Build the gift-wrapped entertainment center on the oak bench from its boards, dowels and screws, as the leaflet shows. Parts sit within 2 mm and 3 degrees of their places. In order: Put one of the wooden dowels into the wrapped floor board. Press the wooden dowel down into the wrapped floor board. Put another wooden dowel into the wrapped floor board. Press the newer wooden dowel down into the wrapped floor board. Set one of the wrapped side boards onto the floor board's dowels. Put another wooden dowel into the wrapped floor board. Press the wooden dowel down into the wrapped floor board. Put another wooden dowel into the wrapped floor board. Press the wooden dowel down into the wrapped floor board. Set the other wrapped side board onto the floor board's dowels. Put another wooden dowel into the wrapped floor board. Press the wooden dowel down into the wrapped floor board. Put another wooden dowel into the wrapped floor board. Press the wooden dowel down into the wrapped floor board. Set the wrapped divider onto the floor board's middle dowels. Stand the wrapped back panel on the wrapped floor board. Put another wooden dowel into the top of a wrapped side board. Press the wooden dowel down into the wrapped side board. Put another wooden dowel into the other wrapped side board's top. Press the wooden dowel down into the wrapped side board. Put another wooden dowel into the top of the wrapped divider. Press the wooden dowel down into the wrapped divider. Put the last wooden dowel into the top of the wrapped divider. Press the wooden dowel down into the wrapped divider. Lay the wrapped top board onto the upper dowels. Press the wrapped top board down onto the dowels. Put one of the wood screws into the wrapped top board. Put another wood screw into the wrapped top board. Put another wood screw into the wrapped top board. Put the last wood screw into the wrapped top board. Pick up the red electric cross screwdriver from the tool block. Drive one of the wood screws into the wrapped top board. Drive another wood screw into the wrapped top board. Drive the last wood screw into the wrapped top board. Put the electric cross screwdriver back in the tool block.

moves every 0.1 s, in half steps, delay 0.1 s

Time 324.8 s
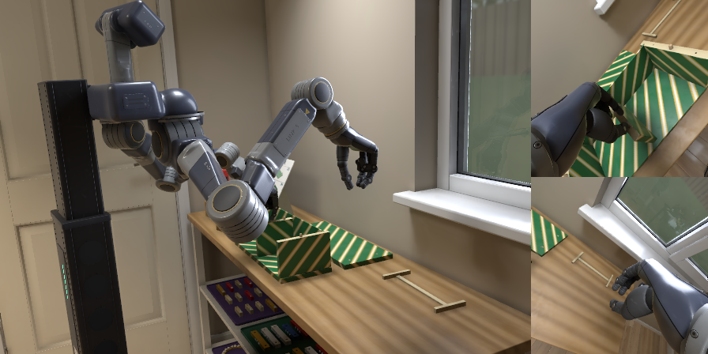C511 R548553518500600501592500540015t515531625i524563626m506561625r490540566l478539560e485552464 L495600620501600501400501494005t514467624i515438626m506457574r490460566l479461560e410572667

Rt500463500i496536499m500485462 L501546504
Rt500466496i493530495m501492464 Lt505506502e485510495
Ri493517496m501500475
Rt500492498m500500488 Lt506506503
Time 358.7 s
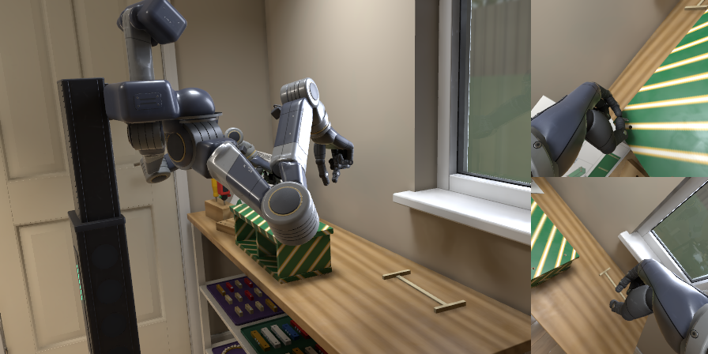C511 R537554536500600500573500568007t515531625i515562625m506544574r490540566l479539560e508553459 L496592672499600499400499493000t518464606i519447608m506455565r490457557l478459552e397563666

L491508504498500500500
L498510500
L500508498
L500506498
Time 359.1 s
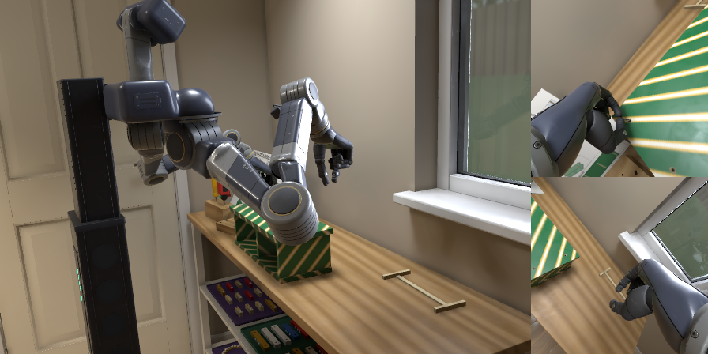C511 R536554536500600500573500568007t515531625i515562625m506544574r490540566l479539560e508553459 L494594673499600498400499494000t518464606i519447608m506455565r490457557l478459552e395564664

hold
L498502499
L498504499
L498504500
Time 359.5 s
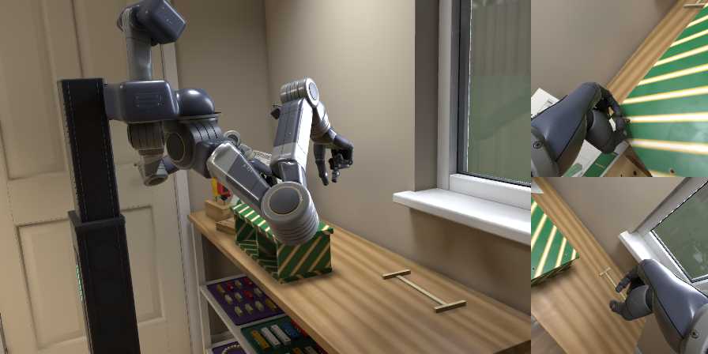C511 R536554536500600500573500568007t515531625i515562625m506544574r490540566l479539560e508553459 L494595673499600498400499494000t518464606i519447608m506455565r490457557l478459552e395564664

L498504500
L500504498
L500504498
hold
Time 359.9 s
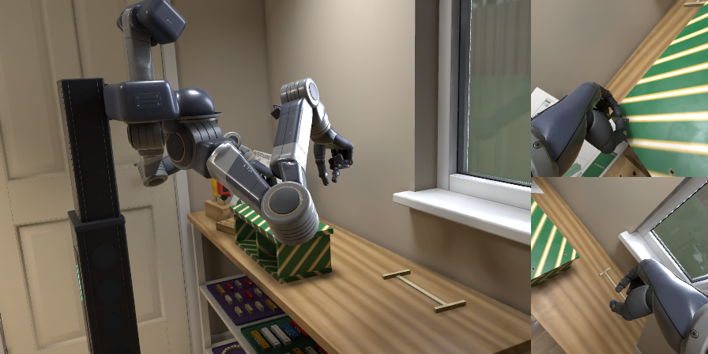C511 R536554536500600500573500568007t515531625i515562625m506544574r490540566l479539560e508553459 L494596673499600498400499494000t518464606i519447608m506455565r490457557l478459552e395565664

L498500499
hold
hold
L498504499
L498510499
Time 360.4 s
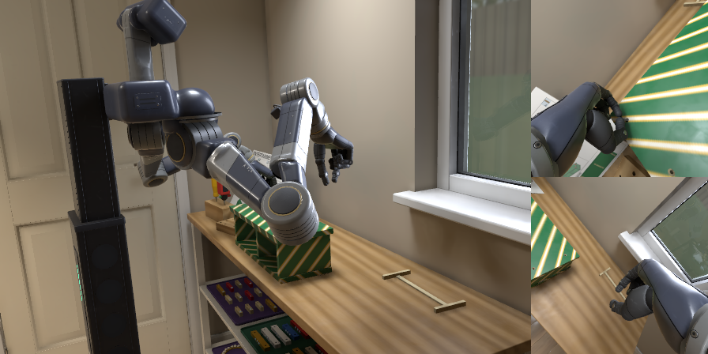C511 R536554536500600500573500568007t515531625i515562625m506544574r490540566l479539560e508553459 L494596673499600498400499494000t518464606i519447608m506455565r490457557l478459552e395565663

L498512500
L498508500
L498504499
hold
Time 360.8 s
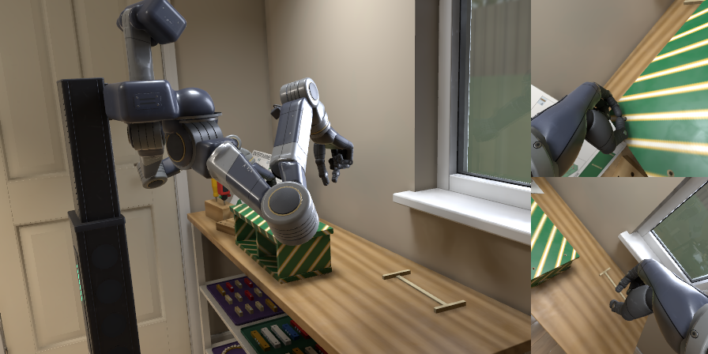C511 R536554536500600500573500568007t515531625i515562625m506544574r490540566l479539560e508553459 L494598673499600498400499494000t518464606i519447608m506455565r490457557l478459552e394566663

hold
hold
Lt500498499i500501499
L498500499t500501500i500501500
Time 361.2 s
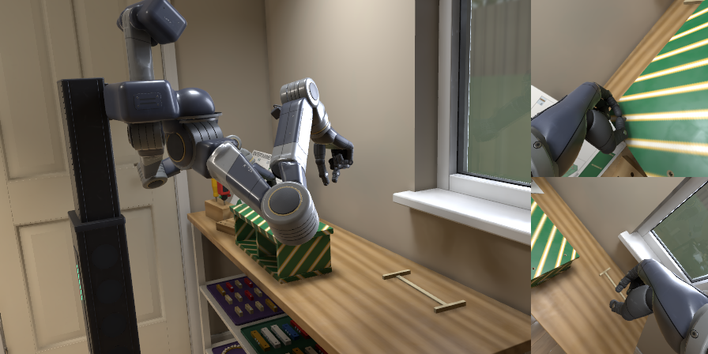C511 R536554536500600500573500568007t515531625i515562625m506544574r490540566l479539560e508553459 L494599673499600498400499494000t518464606i519447608m506455565r490457557l478459552e394567662

Lt500502500i500499500
Lt500504500i500497500
Lt500505500i500496500
Lt500506500i499491500m500501502r500500502l500500502
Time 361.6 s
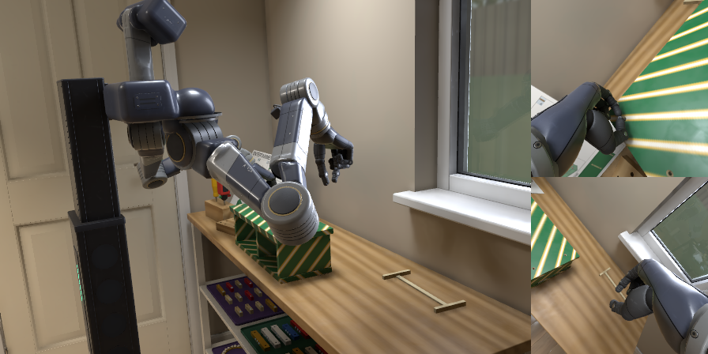C511 R536554536500600500573500568007t515531625i515562625m506544574r490540566l479539560e508553459 L494599673499600498400499494001t518466606i519445608m506455565r490457557l478459552e394567662

Lt500503500m500501505r500502504l500501504
Lt500501501m500501507r500500504
Li499498500m500500506r500502506l500500503
Lm500500504l500500502
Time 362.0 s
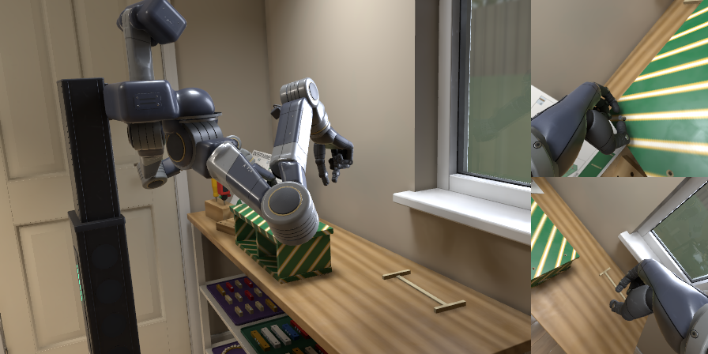C511 R536554536500600500573500568007t515531625i515562625m506544574r490540566l479539560e508553459 L494599673499600498400499494008t518470606i518437608m506457571r490458561l478460556e394567662

hold
Ll501500501
Lm500500501r500500501l501500501
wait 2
L500486498l500501501
L500474498
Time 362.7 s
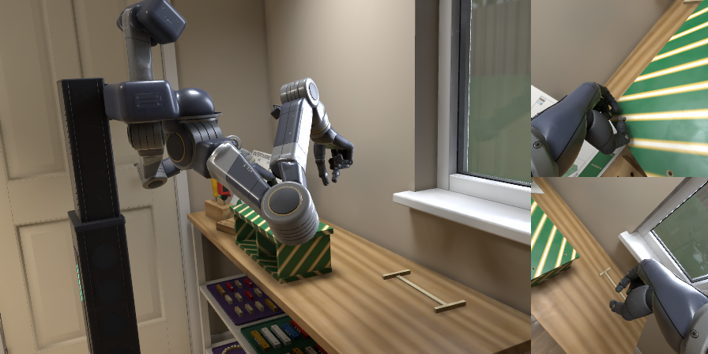C511 R536554536500600500573500568007t515531625i515562625m506544574r490540566l479539560e508553459 L494599673499600498400499494008t518470607i518436608m506457574r490460566l479460559e394567662

L498466500e504478516
L495466503
L473492525500502500500
L451522546500504500500
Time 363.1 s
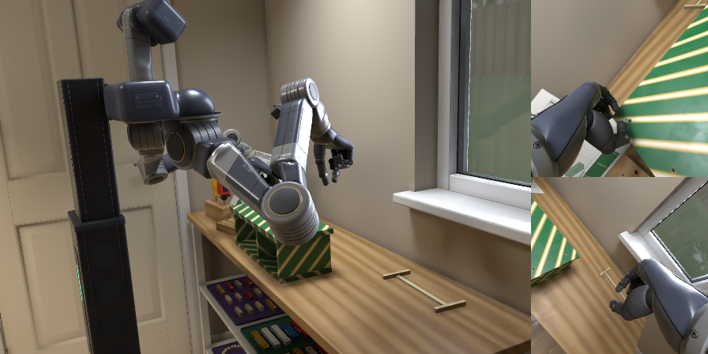C511 R536554536500600500573500568007t515531625i515562625m506544574r490540566l479539560e508553459 L494592673499600498400499494008t518470607i518436608m506457574r490460566l478461559e395563665

L441536555502506500500
L441540553502508500500e464512478
L442546551502508500500e469508481
L446552548500508500500
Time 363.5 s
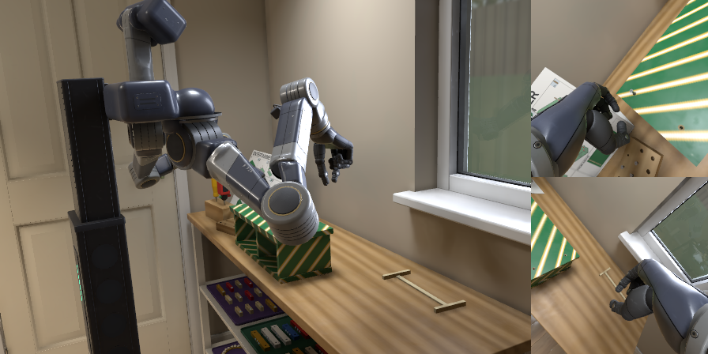C511 R536554536500600500573500568007t515531625i515562625m506544574r490540566l479539560e508553459 L483599685499600499400499498008t518470607i518436608m506457574r490460566l478461559e387566661

L449558543500510500500
L453564538502512500500
L459570528502514500500
L466570520502512500500
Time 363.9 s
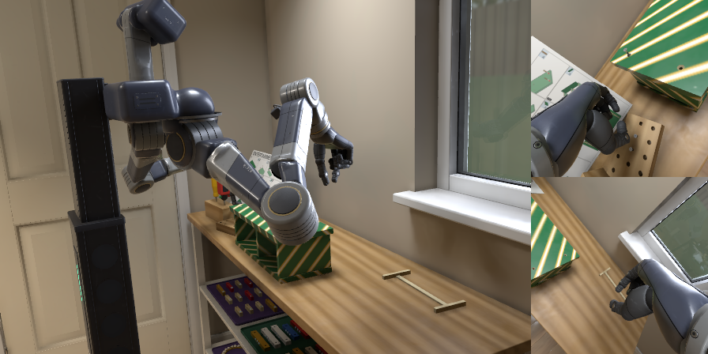C511 R536554536500600500573500568007t515531625i515562625m506544574r490540566l479539560e508553459 L472612695500600499400500506008t518470607i518436608m506457574r490460566l478461559e383569656

L478552513
L493528504500502500500
Le501496504
L500500498
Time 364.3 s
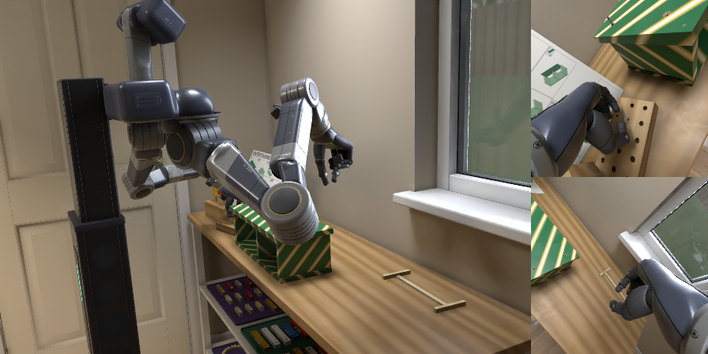C511 R536554536500600500573500568007t515531625i515562625m506544574r490540566l479539560e508553459 L467624698500600499401500511008t518470607i518436608m506457574r490460566l478461559e384573653

hold
hold
L500512498
L500524498502500500500
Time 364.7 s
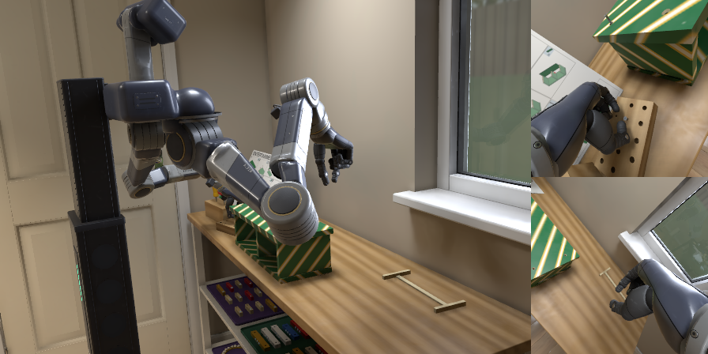C511 R536554536500600500573500568007t515531625i515562625m506544574r490540566l479539560e508553459 L467624698500600500401500511008t518470607i518436608m506457574r490460566l478461559e384572654

L500524498
L498516499
L498506499
hold
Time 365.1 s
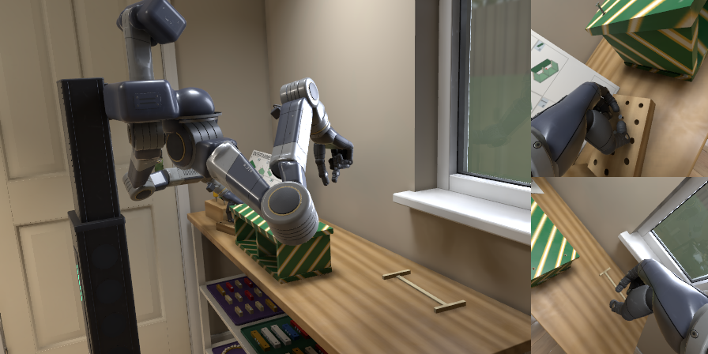C511 R536554536500600500573500568007t515531625i515562625m506544574r490540566l479539560e508553459 L467629698500600500401500511008t518470607i518436608m506457574r490460566l478461559e384574653

hold
L500500498t500495499i501505500
hold
Lt500496500i501505500
Li500505500
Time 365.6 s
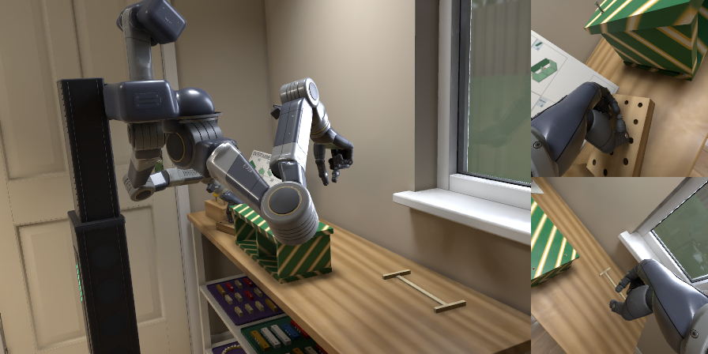C511 R536554536500600500573500568007t515531625i515562625m506544574r490540566l479539560e508553459 L467629698500600500401500511003t518467606i518440608m506457574r490460566l478461559e385574652

Lt500499500i500505500
Lt500498500i500505500
Lt500497500i500501500
Lt500501500
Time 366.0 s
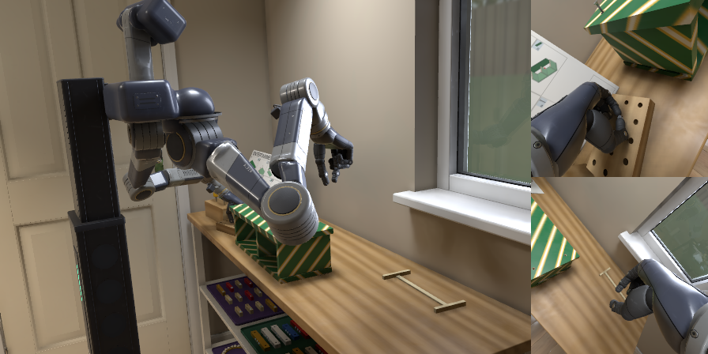C511 R536554536500600500573500568007t515531625i515562625m506544574r490540566l479539560e508553459 L467629698500600500401500511000t518465606i519445608m507457574r490460566l478461559e385574652

Lt500499498i500503498m500500499r500500499
Lt500498498i501505498m500500497r500500497l501500497
hold
Lt501497499m500500497r500500497
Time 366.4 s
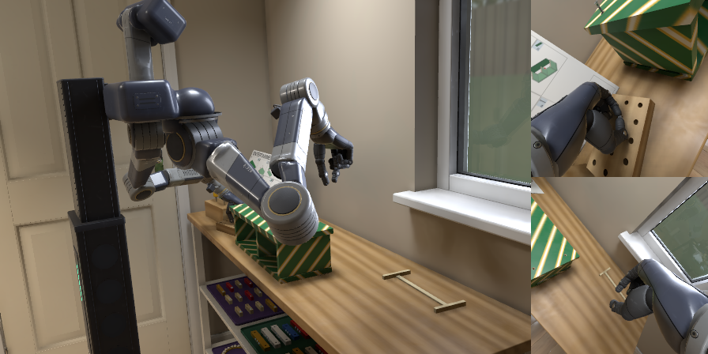C511 R536554536500600500573500568007t515531625i515562625m506544574r490540566l479539560e508553459 L467629698500600500401500511000t517464606i519446608m507457573r490460565l479461559e385574652

Lm500500497r500500497l501499498
Lm500500497l501499498
Lm500500497r500500497l500500498
L498498499t500498499m500500497l500500498
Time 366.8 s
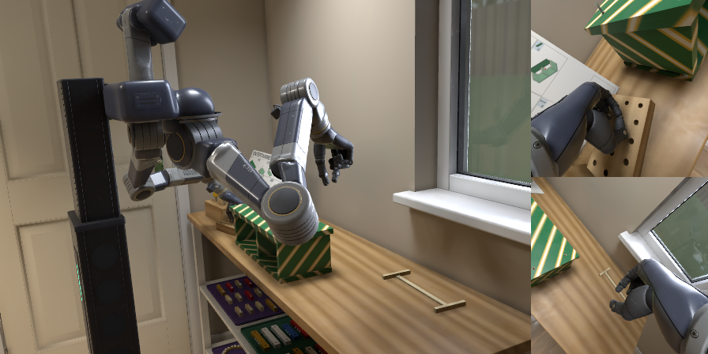C511 R536554536500600500573500568007t515531625i515562625m506544574r490540566l479539560e508553459 L467629698500600500401500511000t518463605i519446608m507457569r490460561l479460555e385574652

L498492499
L498484500m500499498r500499498l500499499
L498478500
L498472499
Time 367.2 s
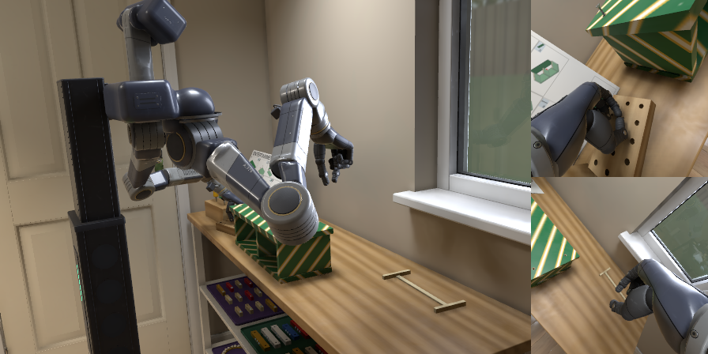C511 R536554536500600500573500568007t515531625i515562625m506544574r490540566l479539560e508553459 L467627698500600500401500511000t518464606i519447607m507456566r490460559l479460553e384574653

L500466498m500500499r500498499l500499499
L502450489e490482511
L506428472500502502500e482476510
L506416455502502501500e480478509
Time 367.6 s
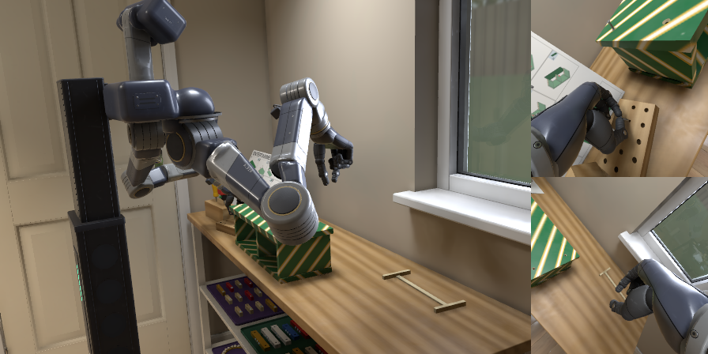C511 R536554536500600500573500568007t515531625i515562625m506544574r490540566l479539560e508553459 L467620697500600500401500511000t518464606i519447607m507456564r490458558l478459552e382571654

L506416449502502501500e481480507
L507422445e487482507
L509428442500502500500e490482509
L509434436
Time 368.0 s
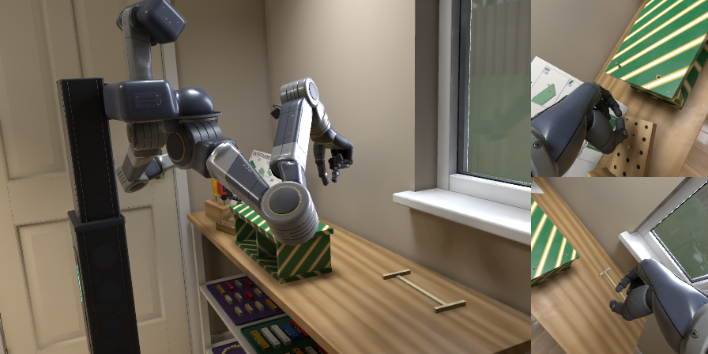C511 R536554536500600500573500568007t515531625i515562625m506544574r490540566l479539560e508553459 L469602686499600502401498513000t518464606i519447607m507456564r490458557l478459552e378567656

L510438430
L512454427498500500500
L515478426496498499500
L515500441496496499500e503510495
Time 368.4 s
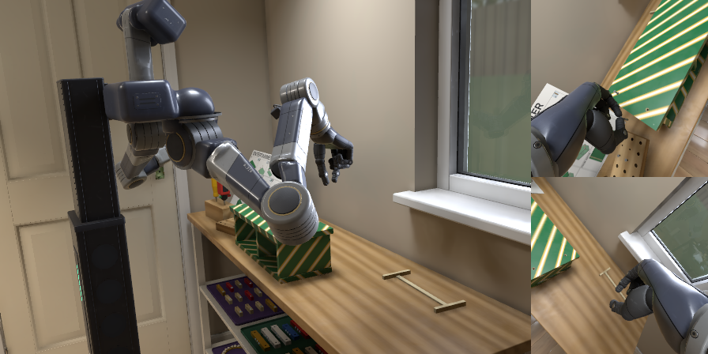C511 R536554536500600500573500568007t515531625i515562625m506544574r490540566l479539560e508553459 L471589672499600502401498513000t518464606i519447607m507456564r490458557l478459552e377564657

L508516471e500510492
L501518494e498508492
L498510499
hold
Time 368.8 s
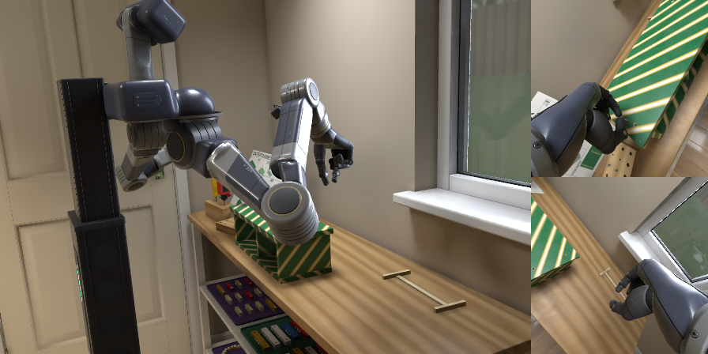C511 R536554536500600500573500568007t515531625i515562625m506544574r490540566l479539560e507553459 L474591664499600501401499511000t518464606i519447607m507456564r490458557l478459552e378566655

hold
L489506498496500499500
L483512496492500500500
L487512497
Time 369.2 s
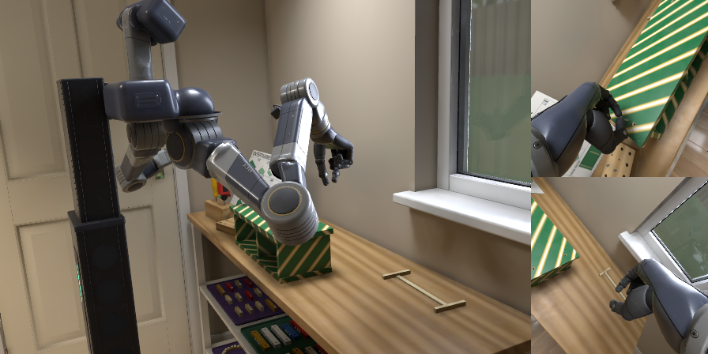C511 R536554536500600500573500568007t515531625i515562625m506544574r490540566l479539560e507553459 L473592664499600499401499511000t518464606i519447607m507456564r490458557l478459552e377567654

L494508499498500500500
L498506500
hold
L500502498
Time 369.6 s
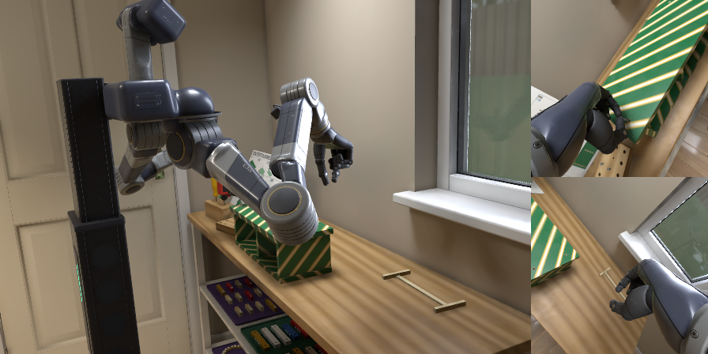C511 R536554536500600500573500568007t515531625i515562625m506544574r490540566l479539560e507553459 L471594663499600496401499511000t518464606i519447607m507456564r490458557l478459552e376569652

L498504499
L498504499
L498504499
L500504498
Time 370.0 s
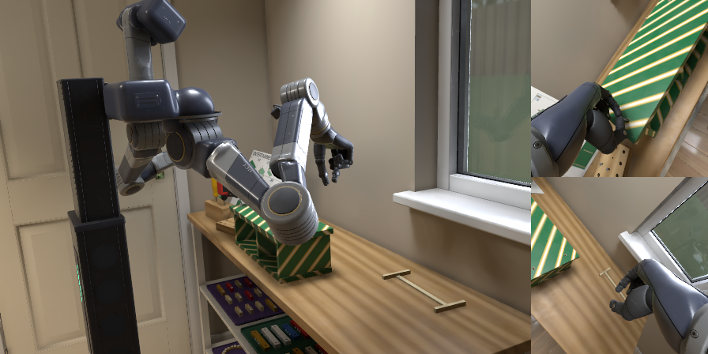C511 R536554536500600500573500568007t515531625i515562625m506544574r490540566l479539560e507553459 L471595663499600496401499511000t518464606i519447607m507456564r490458557l478459552e376569652

L500504500
hold
L498500499
hold
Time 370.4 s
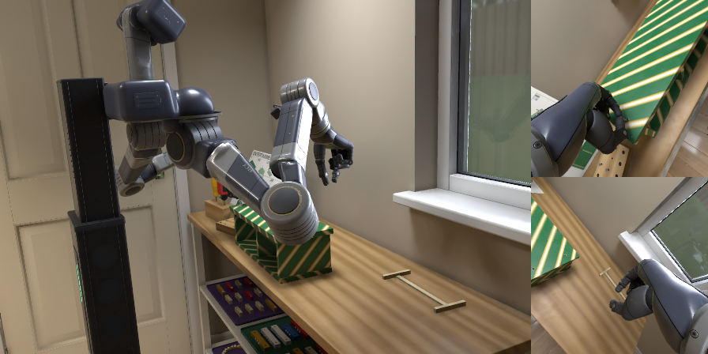C511 R536554536500600500573500568007t515531625i515562625m506544574r490540566l479539560e507553459 L471596663499600496401499511000t518464606i519447607m507456564r490458557l478459552e376569652

hold
L498504499
L498510499
L498512499
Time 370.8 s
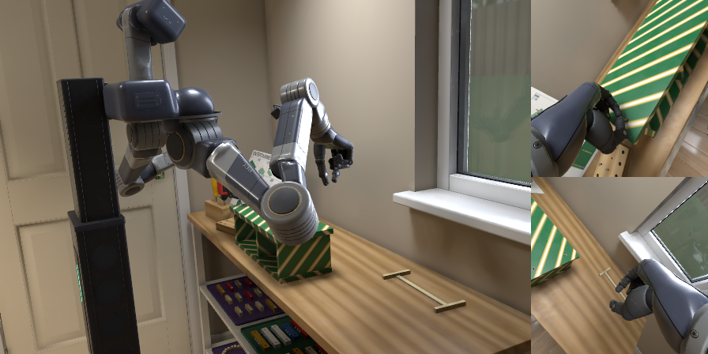C511 R536554536500600500573500568007t515531625i515562625m506544574r490540566l479539560e507553459 L471596663499600496401499511000t518464606i519447607m507456564r490458557l478459552e376570651

L500510500
Lt501497499r499500500
hold
L498500499
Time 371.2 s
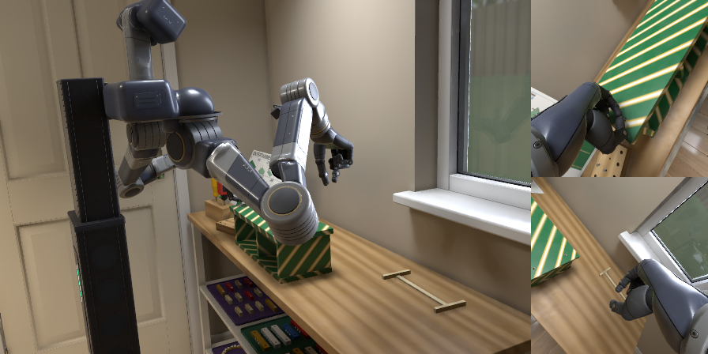C511 R536554536500600500573500568007t515531625i515562625m506544574r490540566l479539560e507553459 L471599663499600496401499511000t518464606i519447608m507456564r490458557l478459552e376571650

hold
Li500502499
Lt500499500i500501500
Lt500501500i500499500
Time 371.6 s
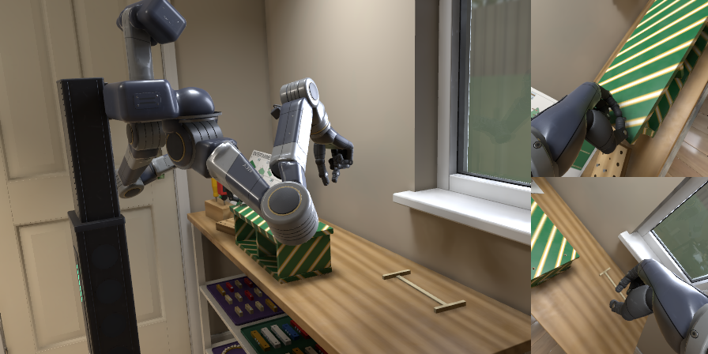C511 R536554536500600500573500568007t515531625i515562625m506544574r490540566l479539560e507553459 L471599663499600496401499511000t518463606i519447608m507456564r490458557l478459552e376571650

Lt500503500i500498500
Lt500504501i500496500
Lt500505500i499494500m500500501
Lt500504500i499492500m500501505r500500502l500501503
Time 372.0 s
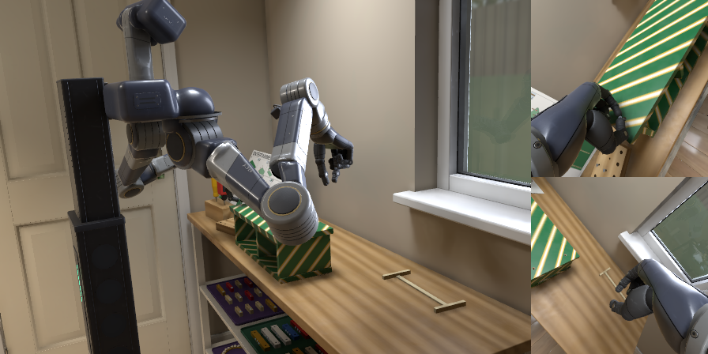C511 R536554536500600500573500568007t515531625i515562625m506544574r490540566l479539560e507553459 L471599663499600496401499511000t518466606i519445608m507456564r490458557l478459552e376571650

Lm500500506r501503504
Lm500500506r500501506l500501503
Lm500500505r500500504l500500503
Li500499500r500499503l500500502
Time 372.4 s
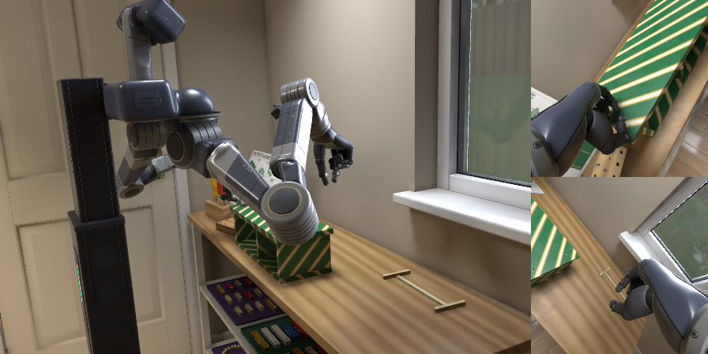C511 R536554536500600500573500568007t515531625i515562625m506544574r490540566l479539560e507553459 L471599663499600496401499511008t518470606i518437608m507456570r490460561l478460555e376571650

Lr500500502
Lm499500501r500500502l501500502
hold
Lr500500501
L498496499l500501501
L498486499
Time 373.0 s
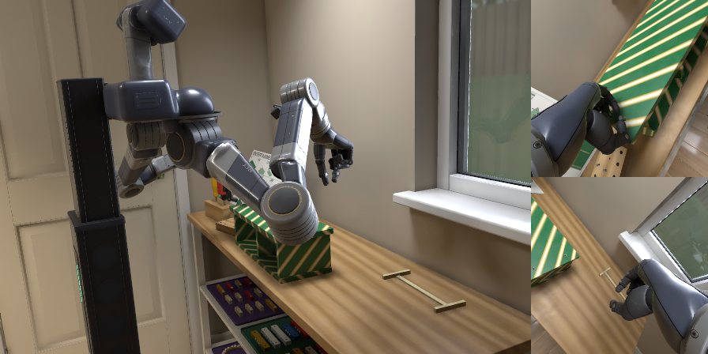C511 R536554536500600500573500568007t515531625i515562625m506544574r490540566l479539560e507553459 L471599663499600496401499511008t518470606i518436608m506457574r490459566l479460559e376571650

L498476499
L500468498
L499466504
L490490537500498502500e500482516
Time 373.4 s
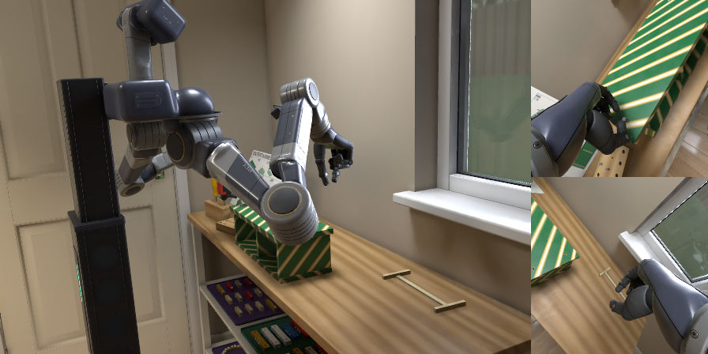C511 R536554536500600500573500568007t515531625i515562625m506544574r490540566l479539560e507553459 L471594663499600496401499511008t518470606i518436608m506457574r490459566l478461559e376569652

L482522570501494504500e498488509
L479538583500492502500e500496502
L479542583500492502500
L480546579502492501500
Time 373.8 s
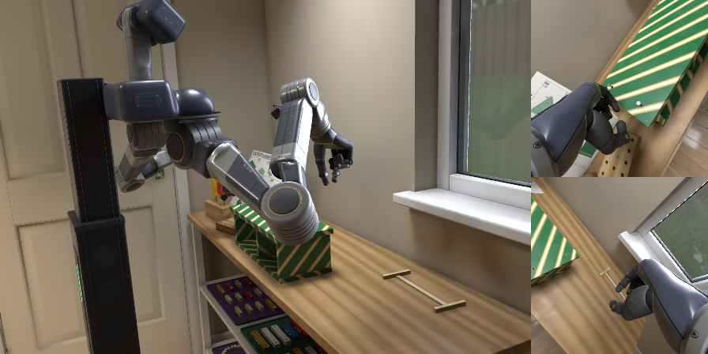C511 R536554536500600500573500568007t515531625i515562625m506544574r490540566l479539560e508553459 L468597676497600496400497508008t518470606i518436608m506457574r490459566l478461559e376567654

L481552574504490499500
L483558568503490497500
L484564563505490497500e509514494
L485570557505488497500e511516493
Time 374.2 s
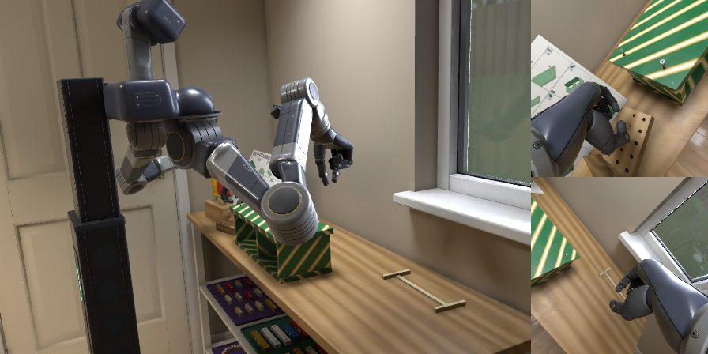C511 R536554536500600500573500568007t515531625i515562625m506544574r490540566l479539560e507553459 L465609693498600497400498501008t518470606i518436608m506457574r490459566l478461559e378569653

L485572549503490497500e515518492
L490552529503494497500
L496526509
L498508499
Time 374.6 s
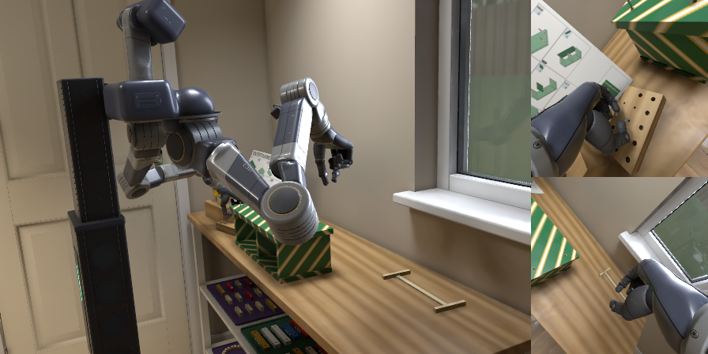C511 R536554536500600500573500568007t515531625i515562625m506544574r490540566l479539560e507553459 L462623703500600499400500494008t518470606i518436608m506457574r490459566l478461559e380572652

hold
L500498498
hold
L500500500
L500510498
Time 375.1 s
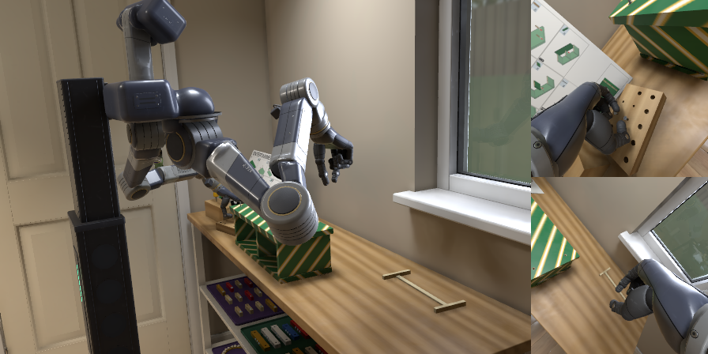C511 R536554536500600500573500568007t515531625i515562625m506544574r490540566l479539560e507553459 L462624704500600500400500494008t518470606i518436608m506457574r490459566l478461559e381573651

L499522496
L499522496
L498514499
L498508499
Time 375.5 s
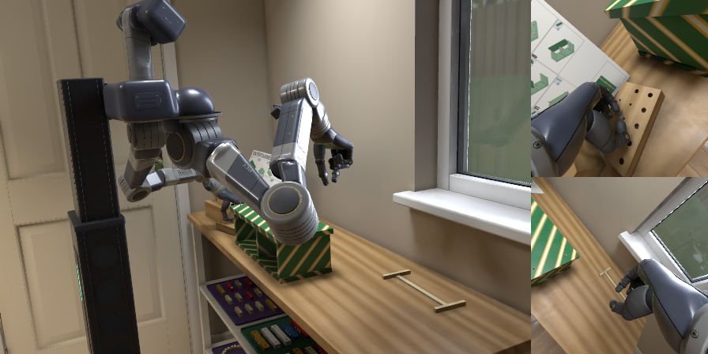C511 R536554536500600500573500568007t515531625i515562625m506544574r490540566l479539560e507553459 L462628703500600500400500494008t518470606i518436608m506457574r490459566l478461559e381574650

hold
hold
hold
Lt499495500i500505500
hold
